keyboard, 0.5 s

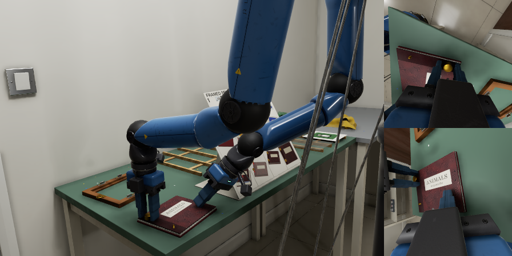R 0 403 847, -67 74 4, 53 44 73, 0. L -141 405 792, 0 100 0, -85 0 53, 32. Base. Camera 433, -1 21 98, 100 5 0

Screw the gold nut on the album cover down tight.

L> d1 q39 x32
